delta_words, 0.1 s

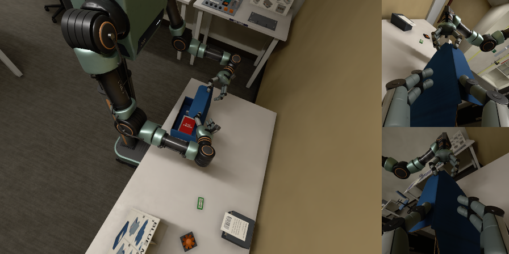R 171 731 471, 10 31 95, 79 55 -26, 50, tips 0 -36 145, 12 31 146, -12 31 146. L 225 731 629, -49 31 -81, -79 -55 27, 50, tips 0 36 145, 12 -31 146, -12 -31 146. Base. Camera 1753, 12 86 49, 99 -14 0

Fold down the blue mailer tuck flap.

R right 3 down 11 near 2 tipnear 3 ccw 1 tipright 1 close 35t500523494i500486497m500486497 L right 3 down 12 tipaway 2 cw 1 tipright 2 close 35t500477494i500514497m500514497 B500500500
